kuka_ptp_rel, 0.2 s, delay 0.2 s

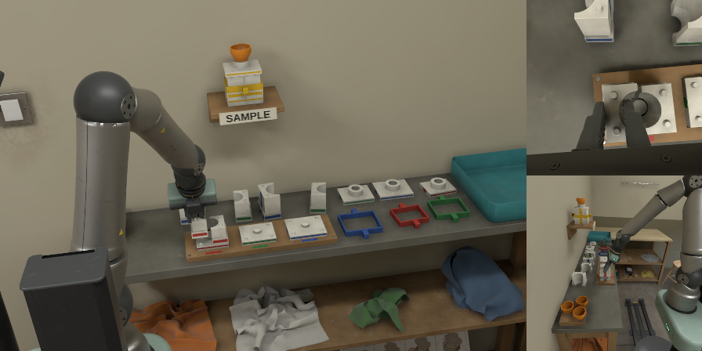R joints 57 9 28 132 23 22 -51, 431 -182 95, 41 1 -91, 1 -100 -1, 19. Torso joints 475. Base. Camera -901 -216 936, 87 -9 -49, -14 -99 -6

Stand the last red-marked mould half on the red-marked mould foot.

PTP_REL {A1 0.18, A2 0.11, A3 0.09, A4 -0.06, A5 0.17, A6 0.07, A7 -0.51}
GRIP(10.1)
